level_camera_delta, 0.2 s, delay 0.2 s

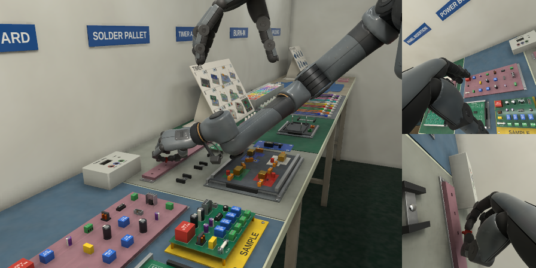R -113 371 945, -37 74 56, -93 -29 -23, 0, tips 17 33 108, 25 54 109, 6 44 71, -13 41 62. L 59 38 566, 0 100 0, 100 0 -2, 96, tips 17 13 122, 29 -106 123, 6 -107 125, -18 -107 121. Base. Camera 401, 0 30 96, 100 1 0

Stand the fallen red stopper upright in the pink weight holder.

R499505501500500500501t500502499i500497499m500500500r500500500
